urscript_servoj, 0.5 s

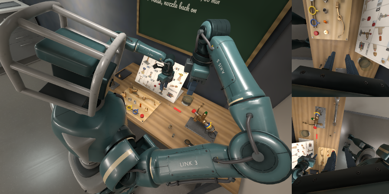R joints 142 37 -99 94 -46 109 -65, 358 -160 505, 1 0 -100, -80 -60 0, 28. L joints 111 20 -117 80 -66 76 -33, 524 98 224, 0 0 -100, 100 9 0, 32. Torso joints 425. Base. Camera -25 -333 850, 46 50 -73, 78 -62 7
servoj([2.4799, 0.6428, -1.7267, 1.6489, -0.8107, 1.8969, -1.1317]) # right
rq_move(191) # right
servoj([1.9424, 0.3428, -2.0465, 1.3903, -1.1519, 1.3221, -0.5769]) # left
rq_move(180) # left
set_torso([0.425])
set_base([0.000, 0.000, 0.0000])

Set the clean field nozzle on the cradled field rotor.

servoj([1.9909, 0.5734, -2.0720, 1.5265, -1.2000, 1.3451, -0.6649]) # left
set_base([0.000, 0.000, 0.0002])
